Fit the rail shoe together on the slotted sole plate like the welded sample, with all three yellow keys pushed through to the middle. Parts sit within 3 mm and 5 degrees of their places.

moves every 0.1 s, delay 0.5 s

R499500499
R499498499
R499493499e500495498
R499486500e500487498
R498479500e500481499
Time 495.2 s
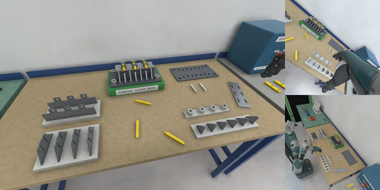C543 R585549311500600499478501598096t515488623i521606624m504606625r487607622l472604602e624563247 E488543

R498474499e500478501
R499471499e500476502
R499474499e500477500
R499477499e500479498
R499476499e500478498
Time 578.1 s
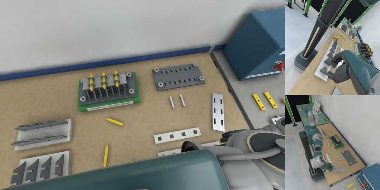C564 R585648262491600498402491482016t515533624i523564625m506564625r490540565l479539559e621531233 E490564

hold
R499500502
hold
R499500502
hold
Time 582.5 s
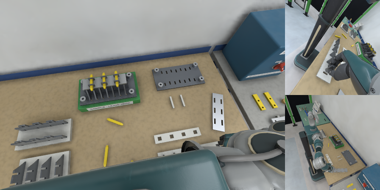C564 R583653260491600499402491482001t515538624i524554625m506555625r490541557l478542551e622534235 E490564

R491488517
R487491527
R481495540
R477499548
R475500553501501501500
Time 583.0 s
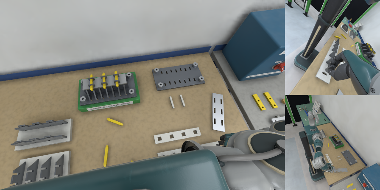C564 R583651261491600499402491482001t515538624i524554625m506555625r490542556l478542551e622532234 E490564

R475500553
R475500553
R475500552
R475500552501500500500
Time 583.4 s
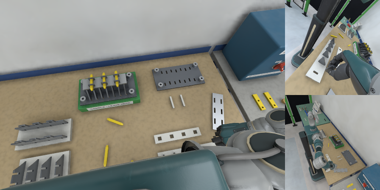C564 R578648273492600499402491482001t515538624i524554625m506555625r490542556l478542551e623536241 E490564

R475500551
R475500552
R475500551501500501500
R475500551
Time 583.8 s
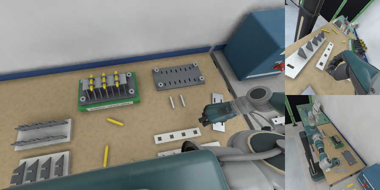C564 R569648291491600499402491483001t515538624i524554625m506555625r490542556l478542551e624544251 E490564

R475500551
R475500551e480519540
R476500551e477517540
R476500550501499500500e474516540
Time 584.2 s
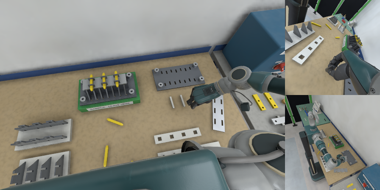C564 R559648315491600499402491482001t515538624i524554625m506555625r490542556l478542551e620557270 E490564

R476500549i497491497m500493497r499501499e471516539
R476500549e468514538
R477500547e466513535
R480502541e466513531
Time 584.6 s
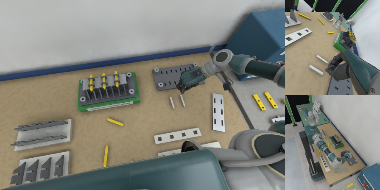C564 R549648336491600499402491482001t515538624i524554625m506555625r490542556l478542551e612565286 E490564

R484504533e469512525
R489506521e477509517
R494507511e485507510
R497505503e492504505
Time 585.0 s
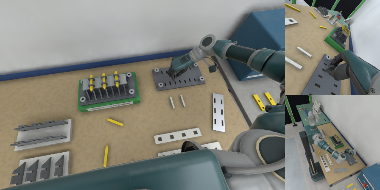C564 R540648357491600500402491481001t515538624i523554625m506554625r490543556l478542551e600571301 E490564

R499502500
hold
hold
hold
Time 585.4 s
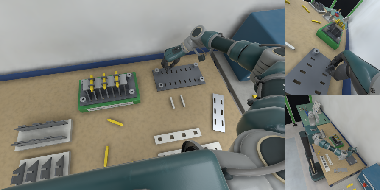C564 R534650369491600500402491481001t515538624i523554626m506554625r489543556l478542551e590574308 E490564

hold
R499499498
R499499497
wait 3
R500499498502500500500
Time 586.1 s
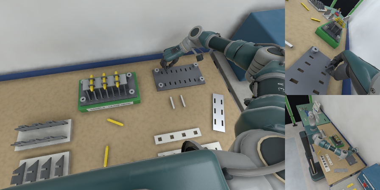C564 R534652370491600500402491481001t515538624i523554626m506554625r489543556l478542551e589575309 E490564

R502501496504500501500
R503502495506500501500
R504503495507500501500
R503503496507500501500
R503504495507500501500
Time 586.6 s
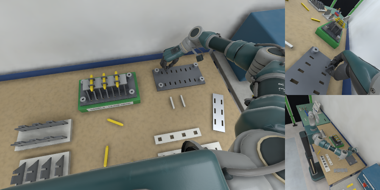C564 R534652370491600501402491481001t515538624i523554626m506554625r489543556l478542551e590575308 E490564

R503503495507500501500
R502503496506500500500
R500504497
R499503498
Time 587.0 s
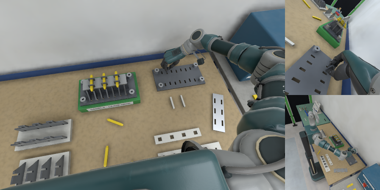C564 R535653369489599509402491480001t515538624i523554626m506554625r489543556l478542551e594575304 E490564

R498502497
R498501497498500500500
R499502498496500499500
R499503500491500499500
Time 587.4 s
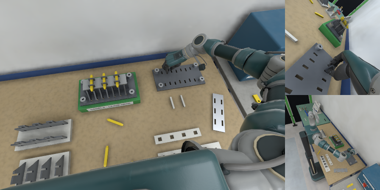C564 R536655368489598517403492479001t515538624i523554626m506554625r489543556l478542551e597576302 E490564

R499504503486500498500
R498506504485500497500
R499499497505500500500
hold
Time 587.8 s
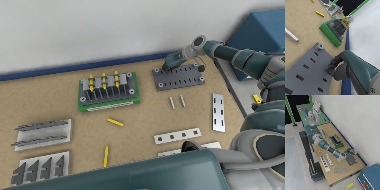C564 R536655368488598516403492479001t515538624i523554625m506554625r489543556l478542551e596576302 E490564

hold
R499498499
hold
hold
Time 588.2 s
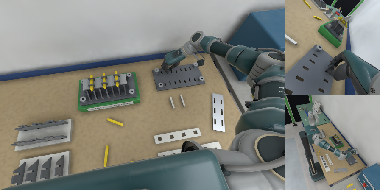C564 R536656369491600501402492481001t515538624i523554625m506555625r489543556l478542551e592577306 E490564

hold
R500497498
R500496498501500502500
R501497499503500505500
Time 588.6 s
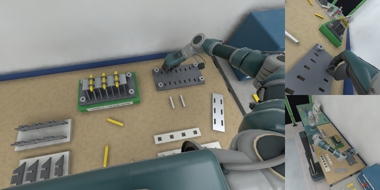C564 R536656368489599511402492480001t515538624i523554626m506555625r489543556l478542551e594577304 E490564

R502500499504500506500
R501502499503500504500
R499502498
R497502497
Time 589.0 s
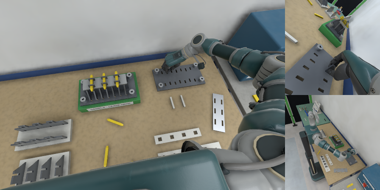C564 R536655368489599511402492480001t515538624i523554626m506555625r489543556l478542551e595576303 E490564

R497501497499500500500
R498501498496500499500
R499501500492500499500
R498502503488500498500
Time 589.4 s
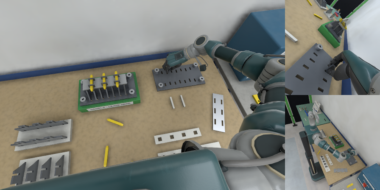C564 R536655368483597515403486479001t515538624i523554626m506555625r489543556l478542551e596578301 E490564

R498503504486500497500
R498503503490500498500
R499504501495500499500
R500504498
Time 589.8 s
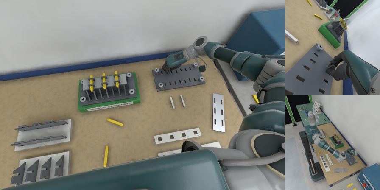C564 R536656367483598511403486480001t515538624i523554626m506555625r489543556l478542551e594579303 E490564

R499502498
hold
hold
R499499499
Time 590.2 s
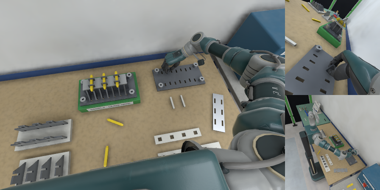C564 R536658369486599496403485482001t515538624i523554625m506555625r489543556l478542551e587581308 E490564

hold
Rt501514495i499492497
hold
hold
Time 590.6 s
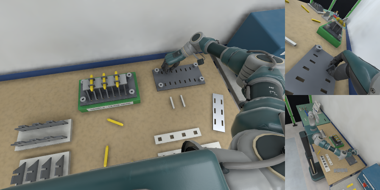C564 R536658369486599495403485482001t515538624i523554625m506554625r489543556l478542551e586581308 E490564

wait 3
Rt501511496i499494497m500495497
Rt500504499i500498499m500498499
Rt500499500i500501500m500501500
Rt500499500i500501500m500501500
Rt500498500i500502500m500502500
Rt500498500i500503500m500503500
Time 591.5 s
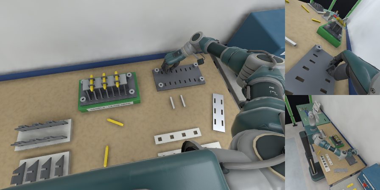C564 R536658369486599495403486482001t515538624i523554625m506555625r489543556l478542551e587581308 E490564

Rt500495500i500507500m500506500r500499501l500499501
Rr500499502l500500503
Rt500497500i500504500r500498506l501498505
Ri500501500r500499504l501499503
R499498498l501498504
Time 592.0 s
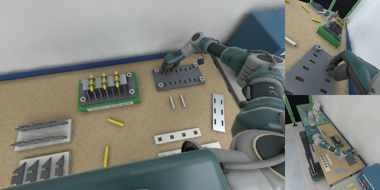C564 R536658369486599495403486482006t515536624i524556625m507556625r489543556l478542551e587581308 E490564

R499494498r501498503
R499489499l501499503
R500481499r500499503l500500502
R500475496
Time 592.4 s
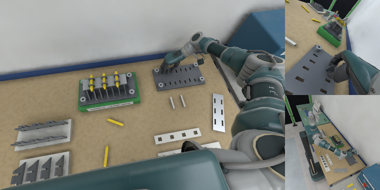C564 R536658369486599495403486482016t515531624i524562625m507562625r490541561l478540555e587581308 E490564

R504475485
R508480472m500501500r500501501
R513488458500500499500r500501501e534485472
R515493450r500501501e535484467
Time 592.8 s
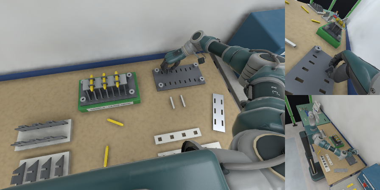C564 R536654369486599495403486482016t515531624i524562625m507562625r491539564l479539559e588579308 E490564

R516497446e533484465
R516498447501500500500
R516498447
R516498447500500499500
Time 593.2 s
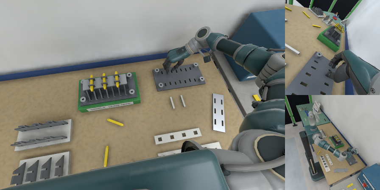C564 R539647359487599496403486482017t515531624i524562625m507563625r490540565l478539559e600573300 E490564

R516498446
R516498446500500499500t500499500i500501500
R517498446
R517498446500500499500
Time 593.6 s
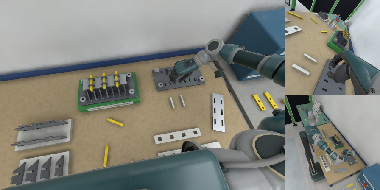C564 R546646338487599497402487482017t515531624i524562625m507563625r490540566l478539559e613566285 E490564

R516498446500500499500
R516498446m500501500
R517498446500500499500
R517498446e502472467
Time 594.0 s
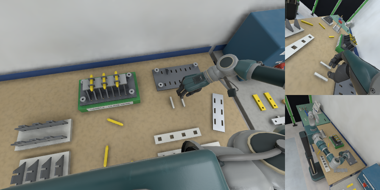C564 R553645317489599497402488483018t515530624i524563625m507563625r490540566l478539559e620557270 E490564

R516499446500499499500e500474468
R516499447500499499500t500499500i500501500e498476469
R516499447
R516498450500500499500
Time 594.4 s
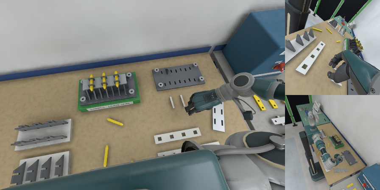C564 R560645295489599498402489483018t515530624i524563625m507564625r490540566l478539559e624545256 E490564

R514500456
R511502464499500499500
R507506476
R503508487
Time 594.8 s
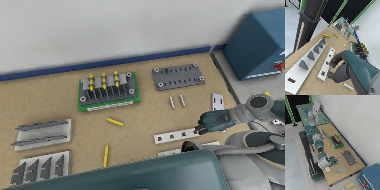C564 R567645274490599498402490483019t515530624i524564625m507564625r490540566l478539559e623535243 E490564

R501506495
hold
R499500500
hold
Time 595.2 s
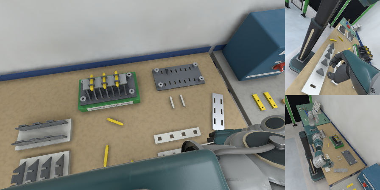C564 R572646260491600498402491483020t515529624i524564625m507564625r490540566l478539559e621529236 E490564

hold
hold
hold
R498500501
R498501502
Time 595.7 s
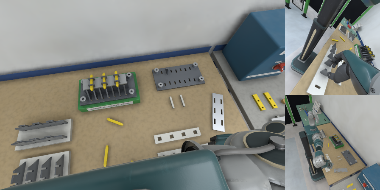C564 R572647258491600498402490483020t515529624i524564625m507564625r490540566l478539559e621530237 E490564

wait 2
R499499500
hold
R499503499
R498508498501500499500
R498515498t500501500i500499500m500499500
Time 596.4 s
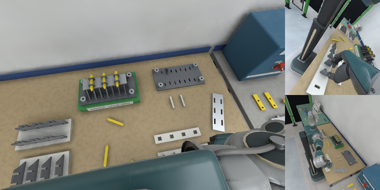C564 R572648259491600498402491483020t515529624i524564625m507564625r490540566l478539559e622530237 E490564

R499521499
R499523500t501503500
R499519500t501508498i500497499m499497499r500500499l501500499
R499512500t500501500i500499500m500499500r500500501l501500500
Rr500500501
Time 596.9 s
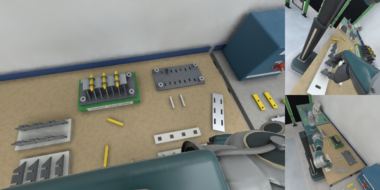C564 R572651258491600499402491483020t515529624i524564625m507564625r490540566l478539559e622532239 E490564

Rr500500501l500500501
hold
Rt500505500i500495500m500495500
hold
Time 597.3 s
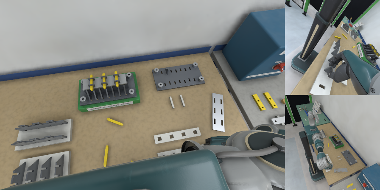C564 R572658258491600499402491483012t515535624i524562625m506561625r490540565l479539559e623539243 E490564

Rt500505500i500495500m500495500
Rt500505500i500495500m500495500
Rt500504500i500495500m500495500
Rt500499500i500494500m500499500
Rt500505498i500498499m499498499
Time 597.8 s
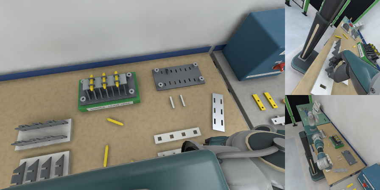C564 R572659258492600499402491483011t515534624i524560626m507560625r490540566l479539560e624539244 E490564

Rt501512496i499497498m499496498r500500498l500500498
Rt502518493i498495497m499493496r500500497l501500497
Rt502518494i498493497m500492496
Rt502516494r500500497l501501497
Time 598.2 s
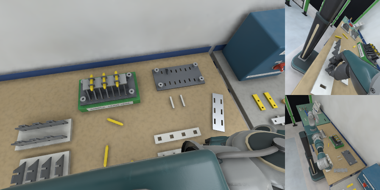C564 R572658258492600499402491483003t515537625i524555626m507555626r490540566l479539560e624539244 E490564

Rr500500497
Rl500500498
Rr500500497l500500498
hold
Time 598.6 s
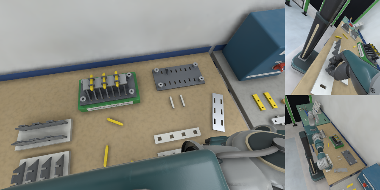C564 R572659258492600499402491483001t515539624i524555625m506555625r490540564l479539558e624539244 E490564

Rr500501497l500501498
R499496500
R498492500
R498488500r500501498l500501498
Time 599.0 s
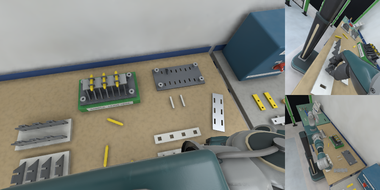C564 R572659258492600499402491483001t515539624i524555625m507555625r490540560l479540554e624539244 E490564

R498486500
R497487500
R497490500r499501499
hold
R499498500
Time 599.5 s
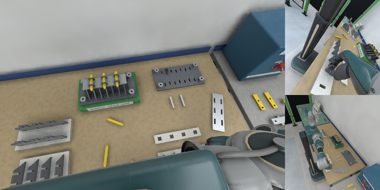C564 R572657258492600499402491483001t515539624i524555625m507555625r490541558l479541552e623537242 E490564

hold
hold
R498494502
R497489506
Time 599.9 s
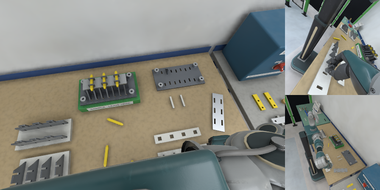C564 R571652258492600499402492483001t515539624i524555625m507555625r490542556l478541551e623534240 E490564

R495488517
R493491529
R491495541
R489498549500500501500
R488500554501500501500
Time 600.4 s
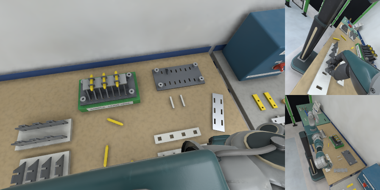C564 R571651259491600499402491483001t515539624i524555625m507555625r490542556l478542551e622532239 E490564

R488500556
R488500555
R488500555
R488500555501500501500
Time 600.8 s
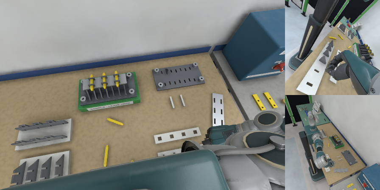C564 R569648271492600498402492483001t515539624i524555625m507555625r490542556l478542551e623536244 E490564

R488500554
R488500553
R489500553
R489500554
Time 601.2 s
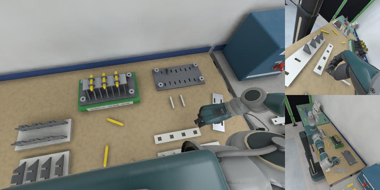C564 R564648293491600499402491482001t515539624i524555625m507555625r490542556l478542551e624546256 E490564

R489500554501500500500
R488500553
R489500552501499501500e479519538
R489500552e476517539
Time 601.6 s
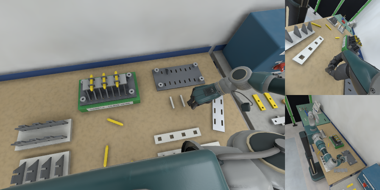C564 R560648315490600499402490482001t515539624i524555625m507555625r490542556l478542551e621556269 E490564

R489500553e472517540
R489501551e469517539
R490501549e467514536
R491502542
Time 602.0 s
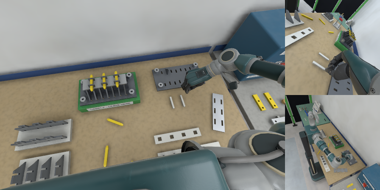C564 R556648337490600499402490481001t515539624i524555625m507555625r490542556l478542551e613565283 E490564

R492504533
R495506521
R497507511t501515495r500501500
R499505503
